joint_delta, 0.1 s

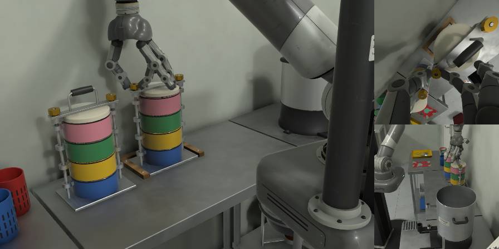R joints -69 40 -65 84 8 95 99, 578 272 262, 0 0 -100, -57 -82 0, 19, tips 0 -23 175, 30 96 175, 0 19 178, -30 108 170. Torso joints 674. Camera -450 570 559, 85 -37 -38, -41 -91 -4

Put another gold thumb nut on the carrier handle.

R481530451500530525646485t500512496i500500500m500482493r500501499
